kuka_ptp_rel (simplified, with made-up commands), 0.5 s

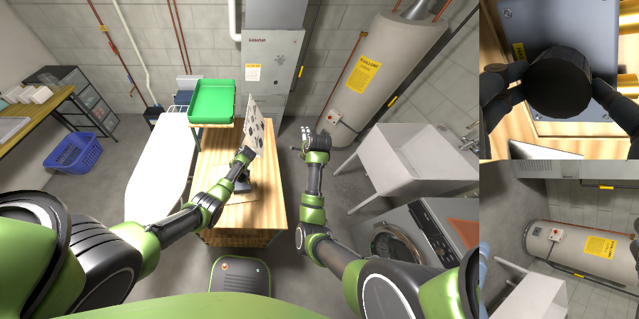R joints 3 17 103 -2 -98 -3, 706 -259 337, 87 -5 -48, 48 4 87, 126, tips 0 -75 146, 12 74 147, -12 74 147. L joints -21 28 56 -28 -93 -71, 601 52 101, 0 -18 -98, 6 98 -18, 50, tips 0 34 145, 12 -34 147, -12 -33 146. Torso joints 827. Base. Camera 109 7 973, 58 6 -81, 11 -99 0

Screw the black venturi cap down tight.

L: PTP_REL {A1 1.82, A2 -4.69, A3 7.31, A4 11.59, A5 24.68, A6 -58.09}
L: GRIP(35.7)
